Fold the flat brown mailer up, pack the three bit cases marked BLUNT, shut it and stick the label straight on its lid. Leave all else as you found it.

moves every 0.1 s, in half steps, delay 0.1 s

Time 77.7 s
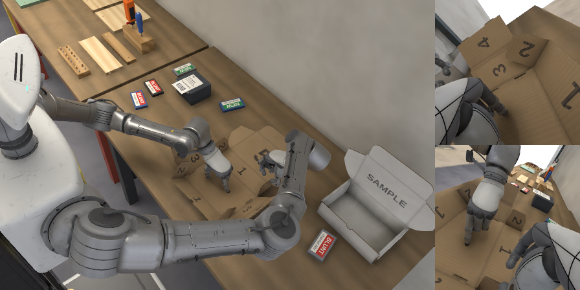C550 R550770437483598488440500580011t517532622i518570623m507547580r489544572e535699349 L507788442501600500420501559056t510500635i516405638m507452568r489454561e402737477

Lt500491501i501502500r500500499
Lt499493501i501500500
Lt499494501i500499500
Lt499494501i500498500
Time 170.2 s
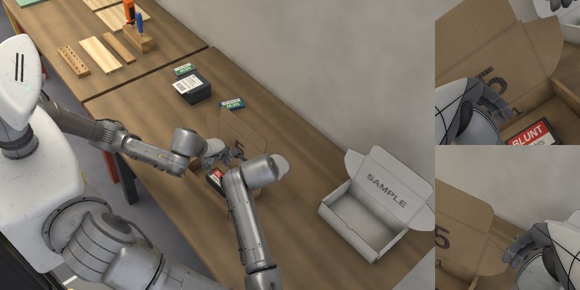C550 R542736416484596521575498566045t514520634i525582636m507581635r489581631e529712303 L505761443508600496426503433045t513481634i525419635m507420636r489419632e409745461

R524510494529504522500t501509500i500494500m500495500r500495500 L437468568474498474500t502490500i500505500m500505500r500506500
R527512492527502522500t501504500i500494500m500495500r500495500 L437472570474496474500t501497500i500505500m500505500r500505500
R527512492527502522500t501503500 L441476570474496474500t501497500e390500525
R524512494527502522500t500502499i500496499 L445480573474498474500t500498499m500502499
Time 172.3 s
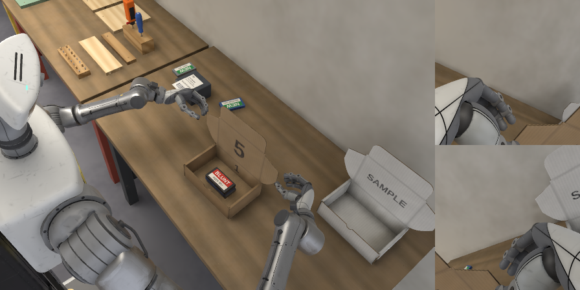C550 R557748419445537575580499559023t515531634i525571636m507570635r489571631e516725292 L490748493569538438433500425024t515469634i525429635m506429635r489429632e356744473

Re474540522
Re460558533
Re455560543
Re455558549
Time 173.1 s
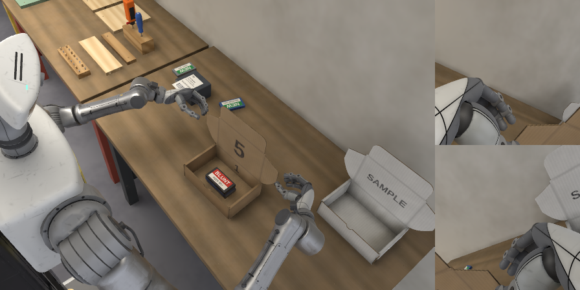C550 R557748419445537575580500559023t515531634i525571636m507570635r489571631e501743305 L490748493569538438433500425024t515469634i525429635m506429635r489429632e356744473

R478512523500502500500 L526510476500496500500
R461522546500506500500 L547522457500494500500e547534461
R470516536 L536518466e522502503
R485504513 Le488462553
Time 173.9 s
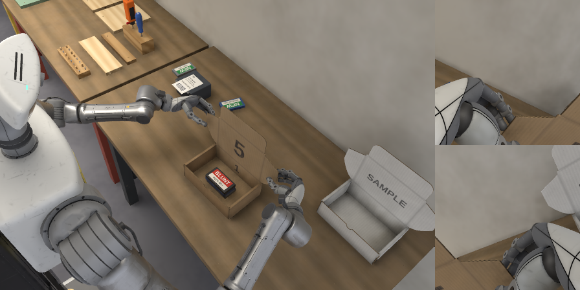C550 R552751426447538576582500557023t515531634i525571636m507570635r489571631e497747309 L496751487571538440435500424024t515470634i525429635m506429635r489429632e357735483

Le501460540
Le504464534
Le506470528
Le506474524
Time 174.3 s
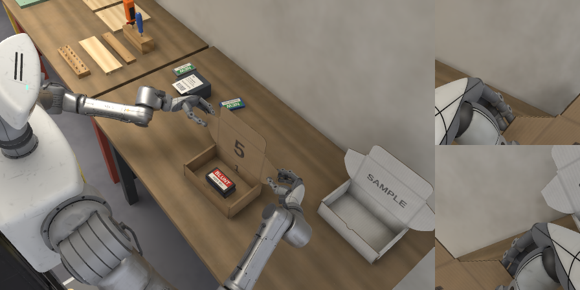C550 R552751425447538576582500557023t515531634i525571636m507570635r489571631e497747309 L496751487571538440435500424024t515470634i525429635m506429635r489429632e357729489

Le509478521
Le509480517
Le509484513
Le507488511
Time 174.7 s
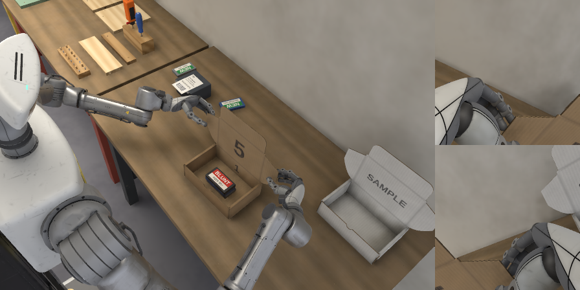C550 R552751425447538576582500557023t515531634i525571636m507570635r489571631e497747309 L496751487571538440435500424024t515470634i525429635m506429635r489429632e357724493

Le507490509
Re521484487
R500498500e549458459
Re568436446
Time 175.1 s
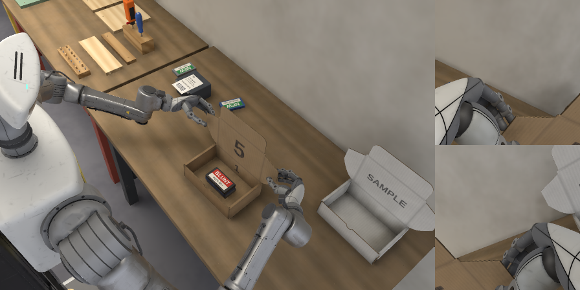C550 R552751426447538576582500557023t515531634i525571636m507570635r489571631e499745307 L496751487571538440435500424024t515470634i525429635m506429635r489429632e358722495

Re574424449
Re571418459
Re568414470
Re563412482
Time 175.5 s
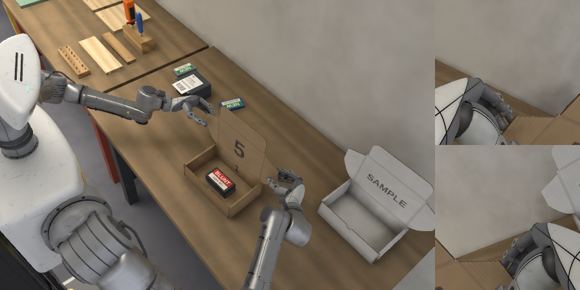C550 R552751426447537576582500557023t515531634i525571636m507570635r489571631e513730296 L496751487571538440435500424024t515470634i525429635m506429635r489429632e358722495

Re559416492
R500498498e552420501
Re542434507
Re528454508
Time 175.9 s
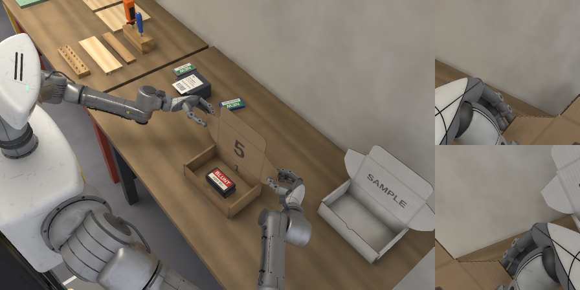C550 R552751426447537576582500557023t515531634i525571636m507570635r489571631e525713293 L496751487571538440435500424024t515470634i525429635m506429635r489429632e358722495

Re516476507
Re508490507
Re502500506
R496496500e500504506
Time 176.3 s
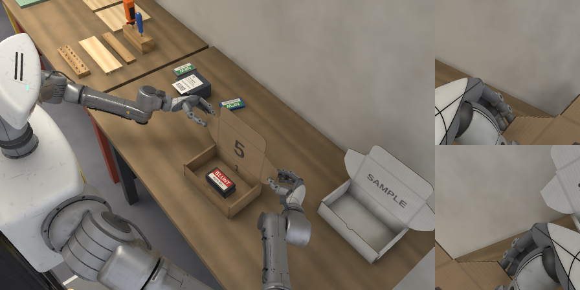C550 R553751425447537576582500557023t515531634i525571636m507570635r489571631e529706294 L496751487571538440435500424024t515470634i525429635m506429635r489429632e358722495

Re500506506
Re498510506
Re498512506
Re497512508
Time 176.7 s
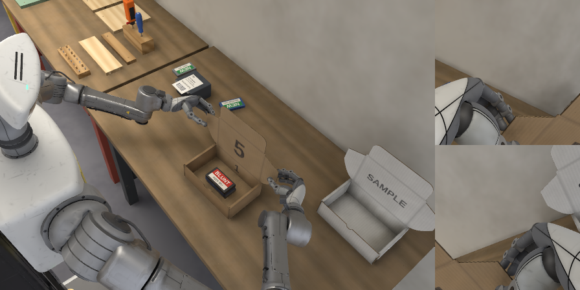C550 R553751425447537576582500558023t515531634i525571636m507570635r489571631e528708293 L496751487571538440435500424024t515470634i525429635m506429635r489429632e358722495

Ri500498500m500499500r500499500e495514510 Lt500499500r500501500
R492500505t501504500i500495500m500495500r500496500e495520516 L505502492t501496500i500503500m500504500r500505500
R485506515i500494500m500495500r500495500e493528522 L513508485t501495500i500504500r500506500e522508497
R485506515t501504500i500494500m500494500r500495500e497520522 L513506487m500505500r500506500e522506499
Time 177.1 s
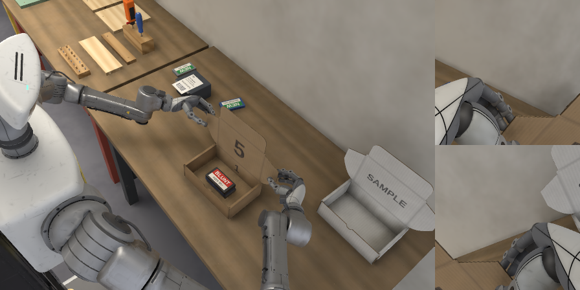C550 R552751426447537576582500558021t515532634i525569636m507569636r489570631e527710294 L497751487571538440435500424022t515468634i525430635m506430635r489430632e359723495

R493502508500502500500t501504500i500494500m500494500r500495500e501508516 L506502494t501496500i500504500m500505500r500506500e512502501
Ri500494500m500494500r500495500e503502512 Li500504500r500506500e506502500
Rt501504500i500494499m500494499r500495500 Lt501497500i500504500m500505500r500506500
R496496498t501504500i500493499m500494499r500495500 Lt501497500i500504500m500505500r500506500
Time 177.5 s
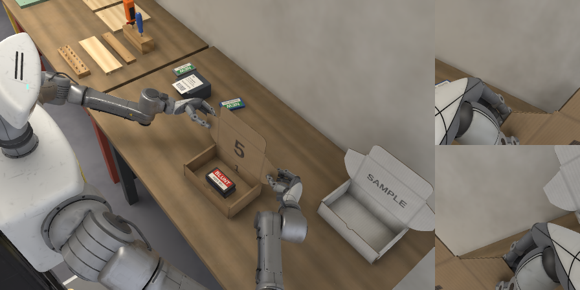C550 R551753428447538576582500557008t516537634i525561636m507561636r489563631e526713295 L499753485571538440435500424011t516463634i525435635m506436635r489438632e361723494

Ri500495500m500495500r500495500 Lt501497500i500504500m500505500
Rt501504500m500499500r500495500 Lt501497500i500504500m500505500r500501499
Rt501507498i499497498m499499499r500493500e507498512 Lt500501500i500505500m500504500
R490500495500508500500t502518493i498492495m499496497r500495499e486524501 L494500494500490500500i500505500e498504498
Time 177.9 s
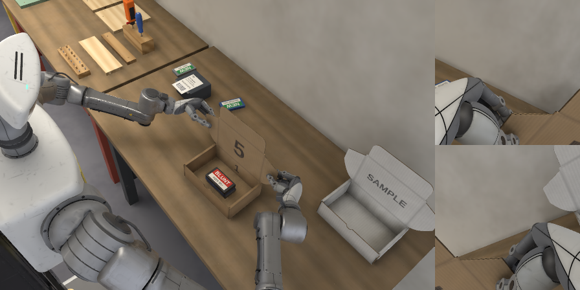C550 R551753428447537576582500557001t517539635i525556636m507557636r489557632e525713295 L499752485571538440435500424003t517461634i525440635m506443635r489442632e361723494

R483502491500520500500t503527488i497487493m499493496r500495498e455562487 L487504487500478500500t500498500i500502500m500501500e489512491
R471504488500530500500t503527488r500494497e423596481 L485504483500470500500t501487497i499504498m500504498r500501499e489516485
R469504486502540500500t503527488i497487494m500493497e397618487 L487500483500466498500t502477491i497509495m500506496r500502499e497520484
R479504489502542502500t502526489i498486494e391614505 L491498483500462498500t503473488i497513493m500509495r500504498e505526480
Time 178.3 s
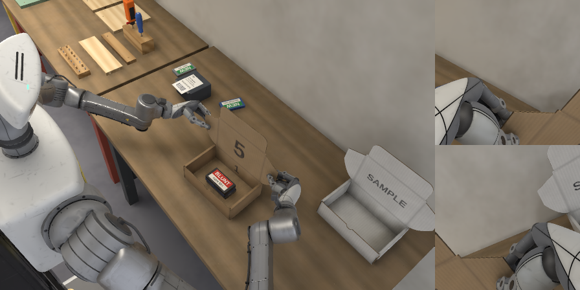C550 R549753427456539581588500548000t517542634i524555635m506556634r489556632e518722292 L497753484578538450446500416000t517460634i525444635m506443636r489442631e358725493

R484504495502538502500t502526489e394602521 L495500486500462500500t503474488i498512494m499509495e514534475
R484506495502538500500t502526489e392594533 L495498488500462500500t502475489i498513494m499510495e518540467
R480504495502540500500t502526488i496487494 L495498484500462500500t502475489e523546459
R478504495500540502500t502526488 L495498480498462500500t502475489i497512495e529550454
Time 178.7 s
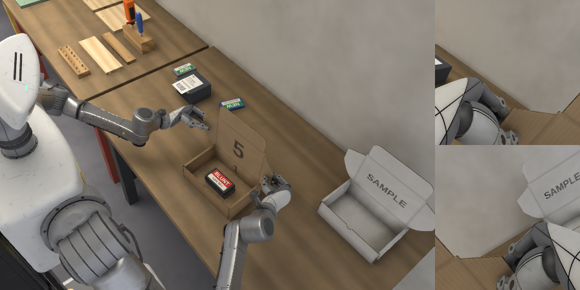C550 R547753426481538591598499521000t517542634i527554635m507556635r488556632e496743295 L496753482589538474471501404000t517458634i525444634m506443635r489441631e359731488

R476506496500540502500t502526488 L495498478498462500500t502475489e535554448
R476506496502538500500t502526488r501493497 L498500476500462500500t502475489r500506497e542556441
R474506498500538500500t502526489i495487494e393544569 L498500472500462500500t502475489m499511495e546554435
R470506502500540502500t502526489e409530566 L502500468498462498500t502475489e555552429
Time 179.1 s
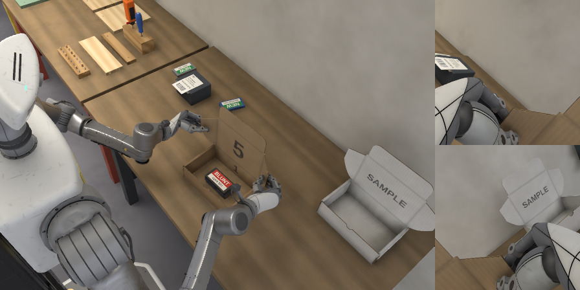C550 R544753425507538592600499493000t517542634i527554635m507556635r489557632e473757306 L495753479593538499499501400000t517458634i525444635m507443636r489440631e365742477

R466506506502540502500t502526489e424522563 L506500466498462498500t502475489e563548426
R463506512502538502500t502526489e436514560 L511500461500462500500t502475489r500505498e571542425
R463506518500534502500t502526489e452508557 L517500459500464500500t502475489
R466506524500524500500t502526489e483502541 L522498463500476500500t502475489r500503499
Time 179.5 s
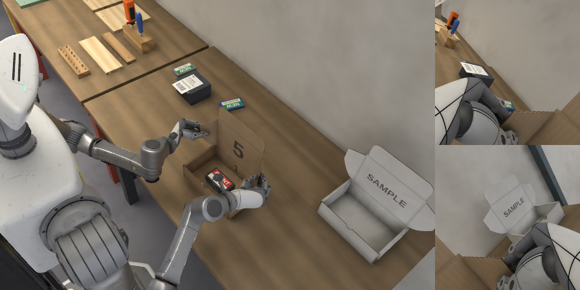C550 R539753425533537587594500465000t517542634i526555635m507556635r489555632e457762318 L494753474590537524526500404000t517457634i525444635m508444636r489443630e377752462

R470506526t502526488i495485493e513500519 L526498468t502475489r500501500e548506475
R473510518t503526488i495485493r499497499e520498497 L518502473t502474489e528498496
R471516508502496500500t502526489r499498499e513498485 L508508472500502498500t502475489e510502495
R470524500504496500500t503526488e512498471 L498516470500504496500t502476490m498513494e491510479
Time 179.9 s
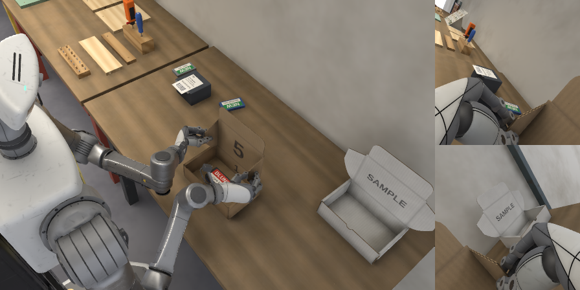C550 R534753428543537582589499454000t517542634i524558636m507557635r489552631e456762323 L497754469586537536538501408000t517457634i525441635m508442636r489445630e386754455

R472530492504496500500t503525489r500497499e506498466 L492522469500506494500t501477490m498514493e476518464
R475536488504494500500t503525489e494500468 L490528471500506496500t501477490m498515492e469520456
R475540488t502524489e486500469 L490534473500506496500t501477490e467520452
R479542491502494502500t502524489r501496498e488500471 L491536479t501477490m497516491e470514464
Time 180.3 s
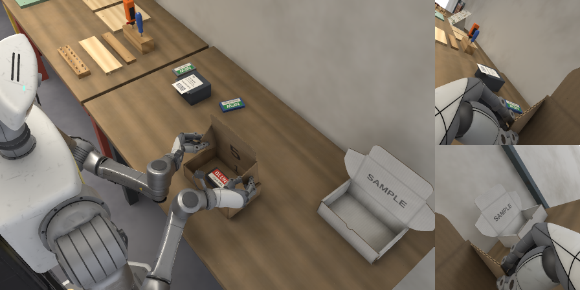C550 R529757425545532583588499453001t517543633i524561636m507560637r488553631e456762317 L494757464587533537539501408001t517457633i526439636m508440637r489445630e382758448

R483542491502494502500t502524489m498488494e492498473 L491538483498506498500t501478491m497517491
R491534491502494502500t502524490 L493530491t501478491
R499526490t502523489 L494522498t501478491i496519492m499515492e478502493
R502516494t502523490 L498512500498506502500t501478491i496519492e485502491
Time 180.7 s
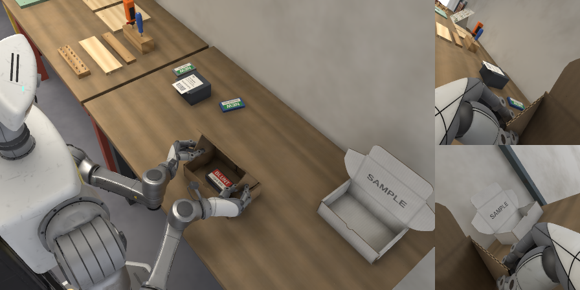C550 R526763422544530585589499454000t518544633i524561636m506559636r489553631e454762311 L490763461588530537539500408000t517456633i526439636m508441637r489445630e376759443

Rt502524489m500490495 Lt502477490e492502497
Rt502524489 Lt502477490i495517493
Rt502524489 Lt502477490i494516493
Rt502522490i498484493m500492496 Lt502477490
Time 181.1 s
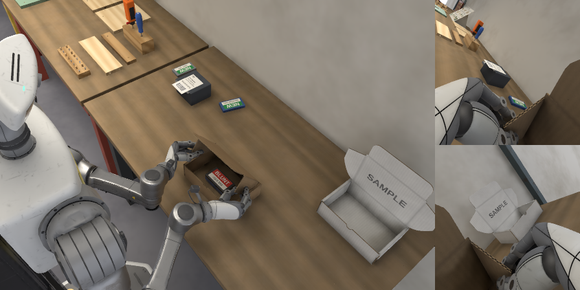C550 R526764421544530585589499455000t517543633i523559636m506558636r489553631e454762309 L489764462588530536538500407000t517457634i528441636m508442636r489445630e374760442

Rt501510496i500493497m500496498r500498499 Lt502477490
Rt500499500i500501500m499500500r500501500 Lt502477490i497517492
Rm500501500 Lt502477490
Rm500501500r500502500 Lt502477490
